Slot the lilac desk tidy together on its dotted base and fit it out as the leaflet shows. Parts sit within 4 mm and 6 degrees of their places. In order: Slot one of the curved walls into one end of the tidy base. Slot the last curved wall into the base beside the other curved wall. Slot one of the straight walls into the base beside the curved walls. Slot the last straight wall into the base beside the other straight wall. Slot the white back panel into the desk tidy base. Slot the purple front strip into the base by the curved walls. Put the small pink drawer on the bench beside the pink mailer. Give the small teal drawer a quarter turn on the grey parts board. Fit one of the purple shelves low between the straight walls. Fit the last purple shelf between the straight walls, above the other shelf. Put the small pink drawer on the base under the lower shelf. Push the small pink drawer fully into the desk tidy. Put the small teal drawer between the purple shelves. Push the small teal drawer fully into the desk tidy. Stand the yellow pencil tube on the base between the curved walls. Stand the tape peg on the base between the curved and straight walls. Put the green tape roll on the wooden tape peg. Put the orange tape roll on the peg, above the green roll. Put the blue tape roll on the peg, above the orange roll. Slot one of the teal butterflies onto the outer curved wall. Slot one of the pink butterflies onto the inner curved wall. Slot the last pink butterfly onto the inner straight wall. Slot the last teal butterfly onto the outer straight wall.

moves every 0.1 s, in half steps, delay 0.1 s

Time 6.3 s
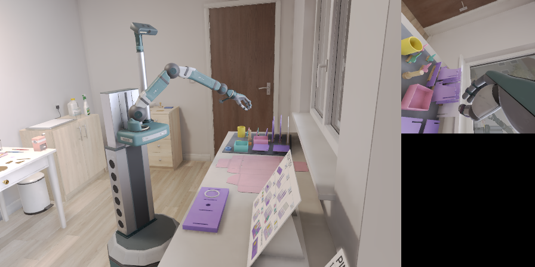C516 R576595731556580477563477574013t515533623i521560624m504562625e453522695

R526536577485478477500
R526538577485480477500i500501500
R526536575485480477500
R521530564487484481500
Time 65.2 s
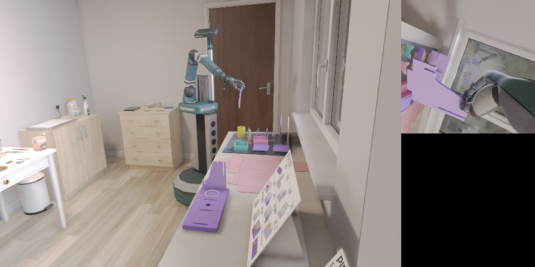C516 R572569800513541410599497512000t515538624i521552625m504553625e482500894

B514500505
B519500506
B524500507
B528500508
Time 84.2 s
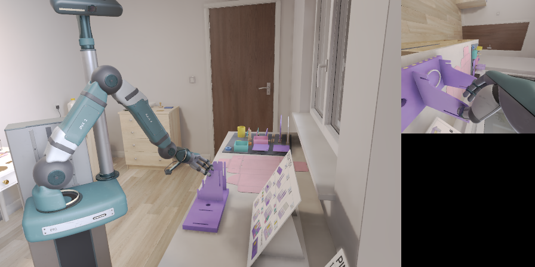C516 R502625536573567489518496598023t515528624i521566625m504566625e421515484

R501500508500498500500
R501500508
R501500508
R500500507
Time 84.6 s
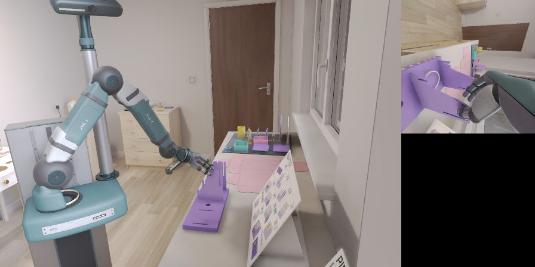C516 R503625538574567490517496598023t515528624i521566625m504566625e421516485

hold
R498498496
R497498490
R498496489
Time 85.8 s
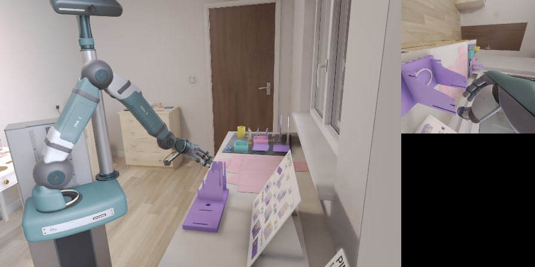C516 R502614536574567489518496598023t515528624i521566625m504566625e415510480

R500500500
R500496497t500502500i500497500m500498500
R503478490501502498500t500503500i500498500m500499500
R509460474501506498500t500502500i500498500m500498500
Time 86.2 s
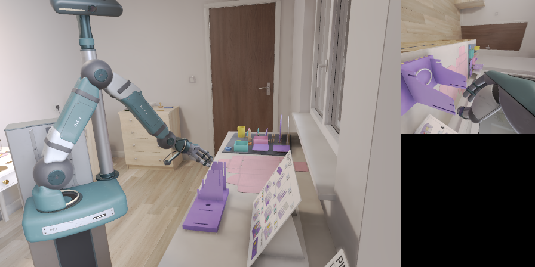C516 R502614536574567489518496598023t515528624i521566625m504565625e415510480

R516468443503512500500t500504499i500497499
R527486414503518500500t500498500i500501500m500501500
R533498398503522500500t500504499i500497499m500499499
R532500395504522498500t501510498i500494499m500497499
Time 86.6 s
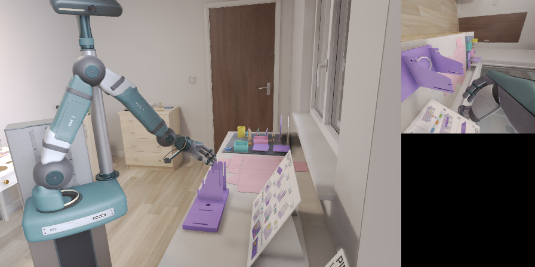C516 R507608522573567483529494596019t515530623i521564625m504564625e412507474

R532500395502522497500t501515496i499490497m500495499
R534500394502524497500t501511497
R535500392502524497500t499490503i500507502m500503502
R535500392502524497500i501509503m500504502
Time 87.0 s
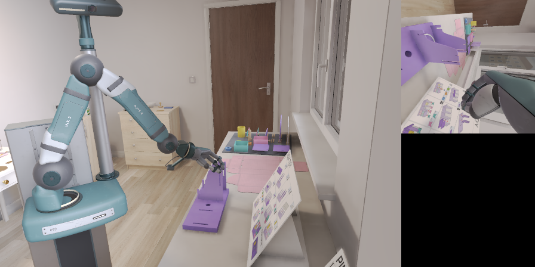C516 R513608499570566472544490589000t516543621i520555622m504560624e413506467

R533500391502524497500
R529500390501524498500
R524498390502524497500
R517498390502524497500
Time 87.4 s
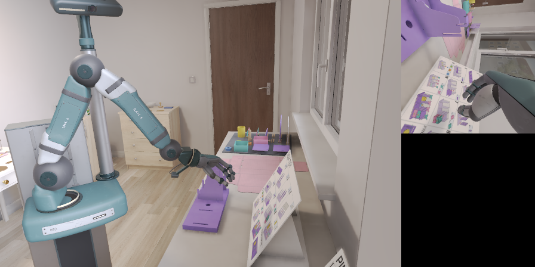C516 R519609479566566463557488581018t515530624i521564625m504564625e415506462

R507500387502524497500
R499500387502524497500
R491500388501524496500
R485500389501524496500
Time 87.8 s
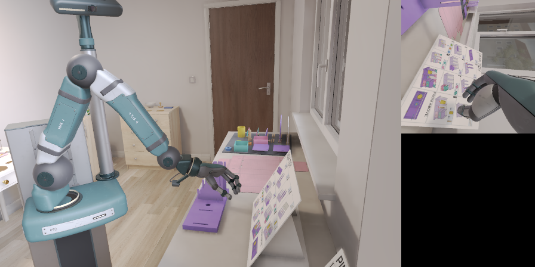C516 R520608456560565453571485569019t515530624i521564625m504564626e416506455

R480500390501524496500
R478500389501524498500
R477500391501524498500
R475502389501524496500
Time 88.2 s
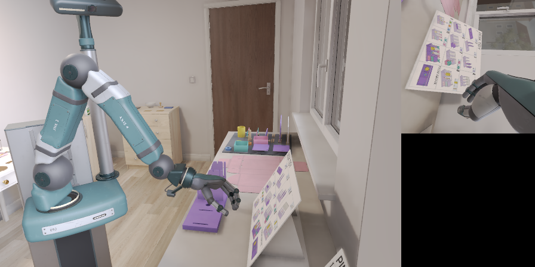C516 R515608429551564443582482554019t515530624i521564625m504564626e415505449

R475502389501524496500
R475500389500524497500
R476502392500524497500
R477508398501522496500
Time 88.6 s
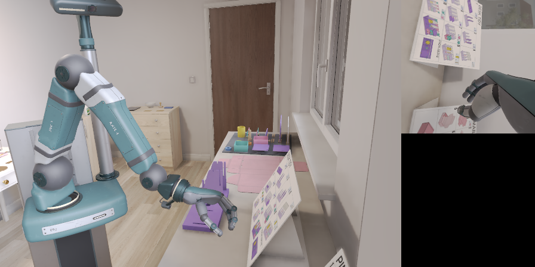C516 R511609409544564436589479540019t515530624i521564625m504564626e414506443

R483524427500516497500
R490538459498508499500
R496528482498504499500
R497510493
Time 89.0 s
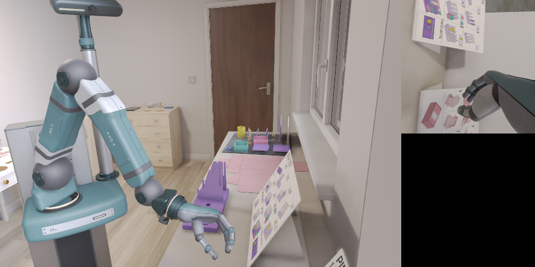C516 R507614393537563432593477529019t515530624i521564625m504564626e418509436

hold
hold
hold
B500500494
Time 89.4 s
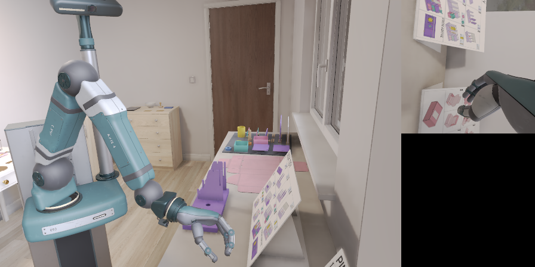C516 R507615393537563431593477529019t515530624i521564625m504564626e419510436

B500500483
B500500469
R500500497 B500500458
R500500497 B500500448
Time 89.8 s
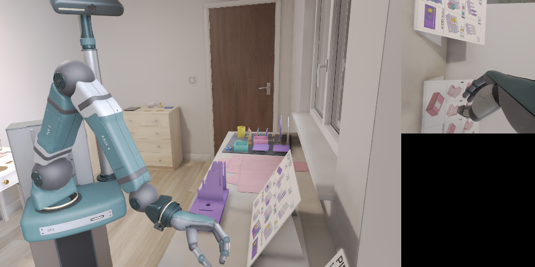C516 R501615384532563429595477523019t515530624i521564625m504564626e418510433

R498500499 B500500440
R498500499 B500500433
B500500428
R498500499 B500500425
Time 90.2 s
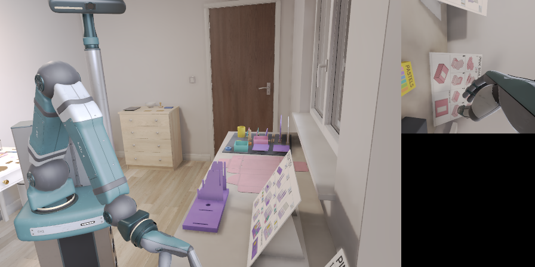C516 R486615364520563425597477507019t515530624i521564625m504564626e411510426

B500500424
B500500425
B500500428
B500500435
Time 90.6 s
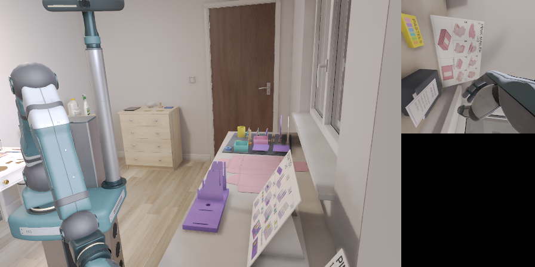C516 R456615338500563422596477482019t515530624i521564625m504564626e401510417

B500500442
B500500450
R500500500 B500500459
B500500471
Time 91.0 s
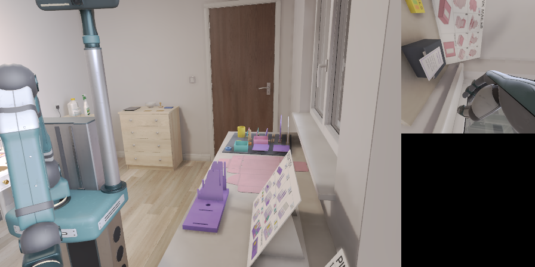C516 R432615325487563423591477466019t515530624i521564625m504564626e391510413

R502498501 B500500484
R503498502
R502500501 B496500500
B491500501
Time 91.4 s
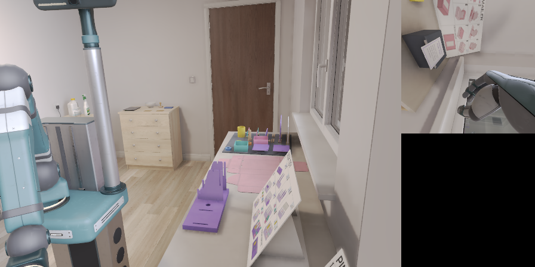C516 R427615323484563424590477462019t515530624i521564625m504564626e388509412

B486500501
B482500501
B477500500
B471500500
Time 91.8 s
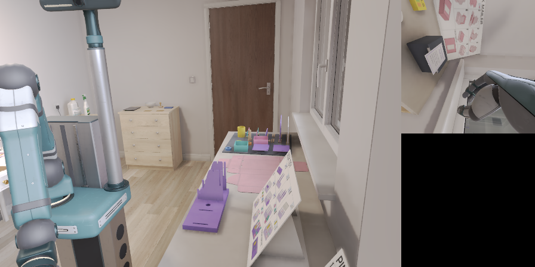C516 R429615330484563424590477462019t515530624i521564625m504564626e389510418

B466500500
B463500500
B459500500
B454500500
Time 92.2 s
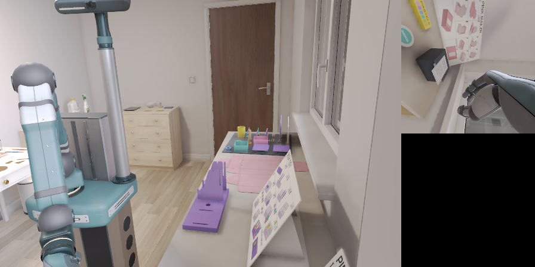C516 R432615345484563424590477462019t515530624i521564625m504564626e392510432

B450500500
B447500500
B443500499
B440500499
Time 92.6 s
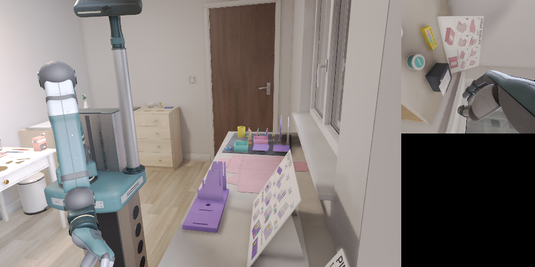C516 R436615367484563424590477462019t515530624i521564625m504564626e397510453

B438500500
B435500500
B432500500
B431500499
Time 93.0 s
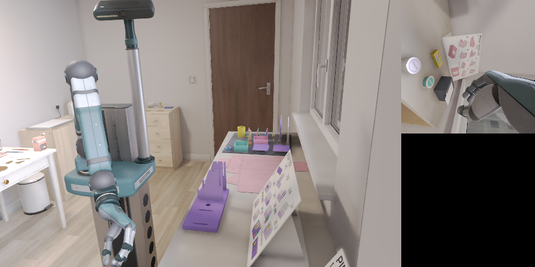C516 R442615394484563424590477462019t515530624i521564625m504564626e403510480

B430500499
B428500500
B426500500
B426500500
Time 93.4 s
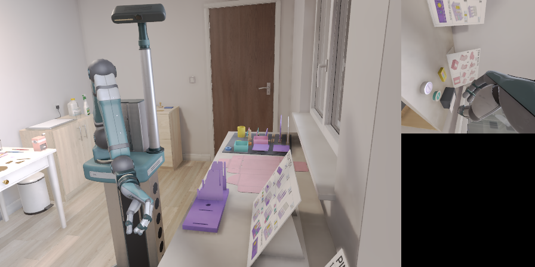C516 R448615425484563424590477462019t515530624i521564625m504564626e409510510

B426500499
B426500499
B426500500
B427500500
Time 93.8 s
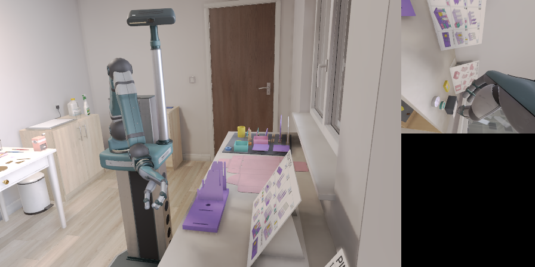C516 R455615457484563424589477462019t515530624i521564625m504564626e416510542

B429500500
B430500499
B432500500
B434500500
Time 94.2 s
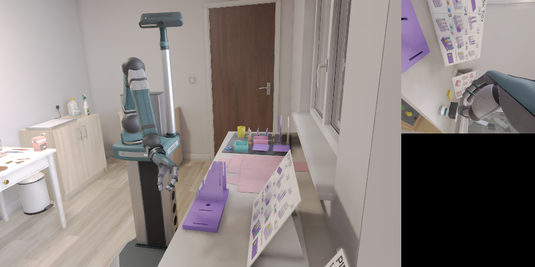C516 R461615483484563424589477462019t515530624i521564625m504564626e422510573

B437500500
B440500499
B443500499
B446500500
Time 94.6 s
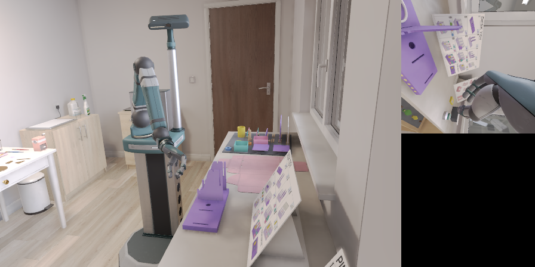C516 R467615514484563424589477462019t515530624i521564625m504564626e428510600

B449500500
B453500500
B458500500
B462500500
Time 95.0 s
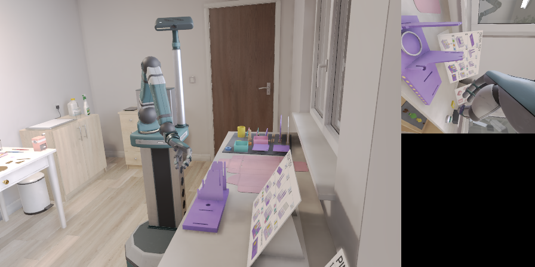C516 R472615535483563424589477462019t515530624i521564625m504564626e433510622

B466500500
B471500500
B476500500
B480500499
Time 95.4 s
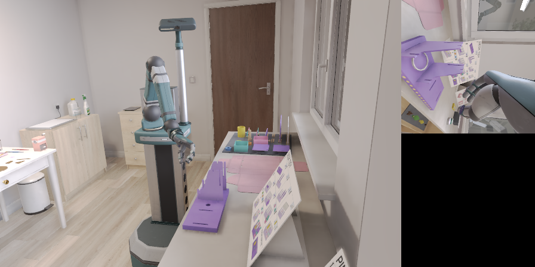C516 R475615549483563424589477462019t515530624i521564625m504564626e436510637

B485500499
B491500500
B496500500
B497500500
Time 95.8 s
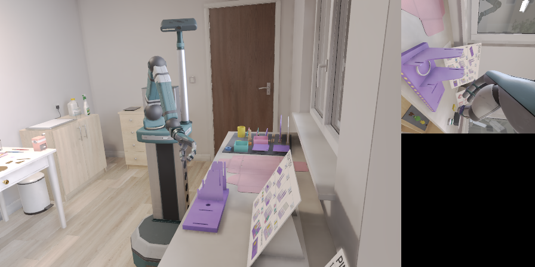C516 R476615555483563424589477462019t515530624i521564625m504564626e438510644

B495500500
B490500500
B484500500
B479500500
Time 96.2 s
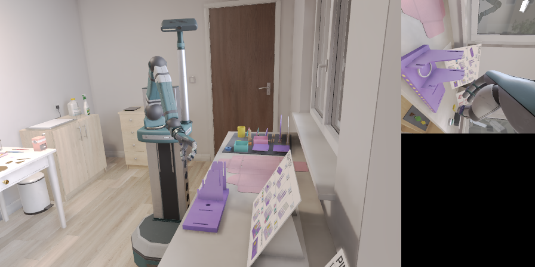C516 R477615557483563424589477461019t515530624i521564625m504564626e438510646

B475500500
B470500500
B465500500
B461500500
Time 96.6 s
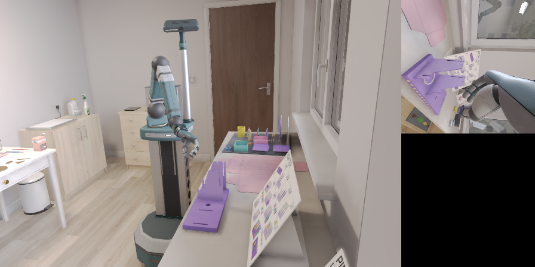C516 R479615567483563424589477461019t515530624i521564625m504564626e441510657

B457500500
B452500500
B449500500
B446500500
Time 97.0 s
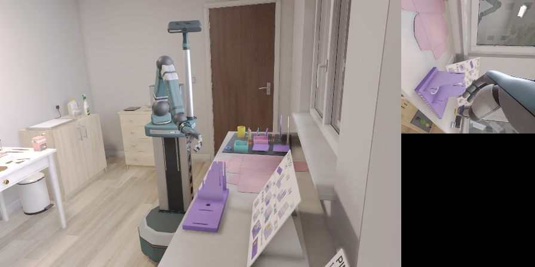C516 R484615589483563424589477461019t515530624i521564625m504564626e445510675

B442500500
B439500500
B435500499
B434500499
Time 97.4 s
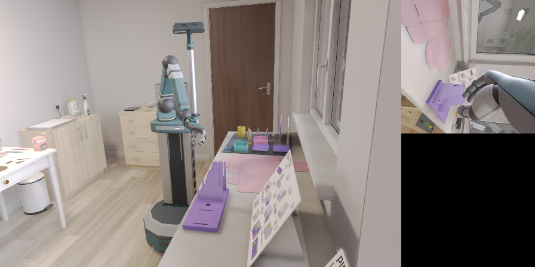C516 R489615614483563424589477461019t515530624i521564625m504564626e450510700

B432500500
B430500500
B428500500
B427500500
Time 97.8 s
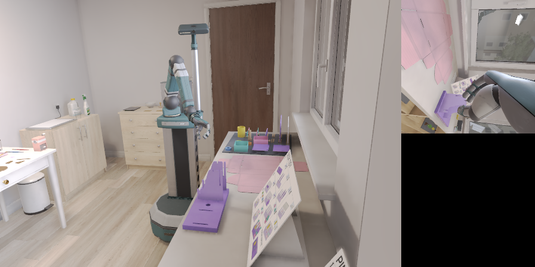C516 R496615644483563424589477461019t515530624i521564625m504564626e457510729

B427500500
B427500499
B426500499
B426500500
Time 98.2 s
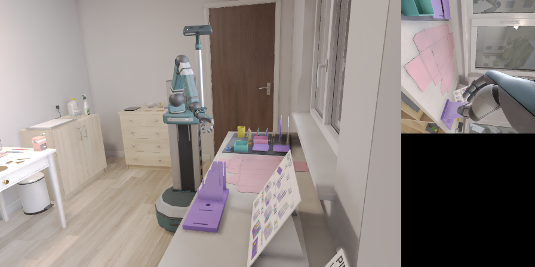C516 R502615675483563424589477461019t515530624i521564625m504564626e464510761

B427500500
B428500500
B429500500
B431500500
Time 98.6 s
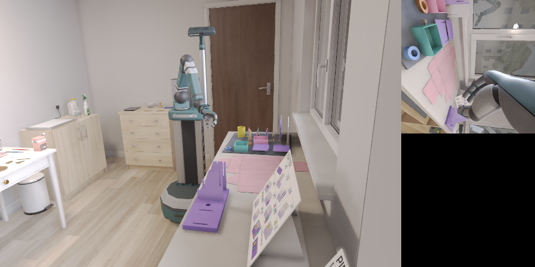C516 R510615707483563424589477461019t515530624i521564625m504564626e471510792

B433500499
B435500499
B438500500
B441500500
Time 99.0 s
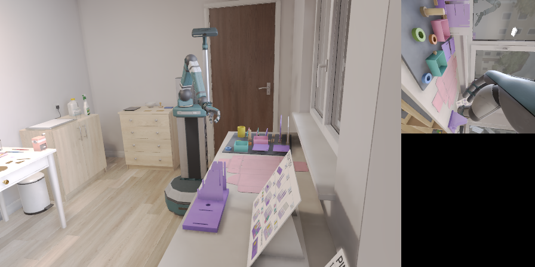C516 R516615735483563424589477461019t515530624i521564625m504564626e477510821

B443500500
B446500500
B451500500
B455500500
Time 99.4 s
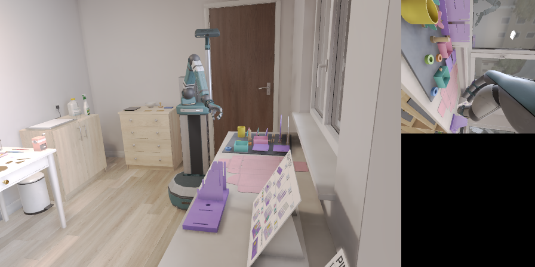C516 R521615759483563424589477461019t515530624i521564625m504564626e483510846

B459500500
B463500500
B467500500
B472500499
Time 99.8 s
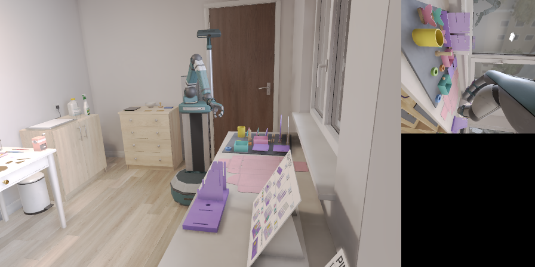C516 R525615776483563424589477461019t515530624i521564625m504564626e487510864

B478500499
B482500500
B487500500
B492500500
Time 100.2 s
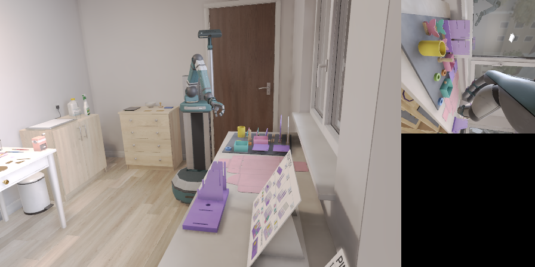C516 R527615785483563424589477461019t515530624i521564625m504564626e489510874

hold
B500500504
B500500511
B500500519
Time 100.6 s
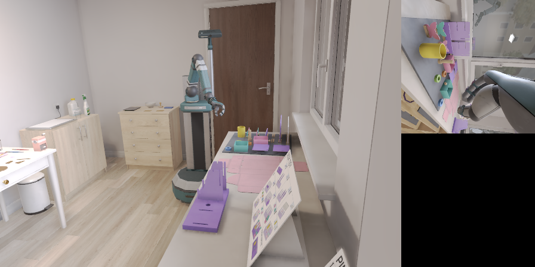C516 R528615787484563424589477462019t515530624i521564625m504564626e490510876

B500500526
R500500500 B500500533
B500500540
R502500501 B500500547
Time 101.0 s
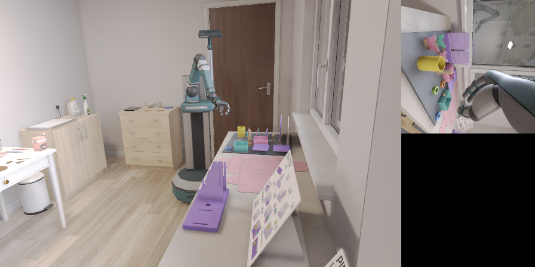C516 R538615791489563423592477468019t515530624i521564625m504564626e494510878

R502500501 B500500552
B500500558
B500500563
R502498501500500500500 B500500568
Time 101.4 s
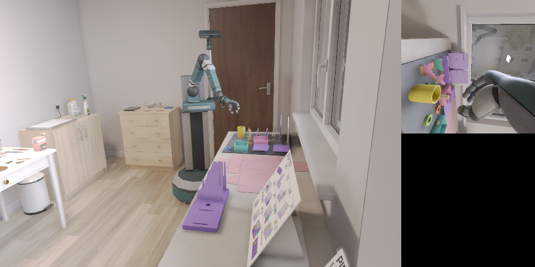C516 R563615806503563422596477485019t515530624i521564625m504564626e502510882

B500500572
B500500576
B500500577
B500500580
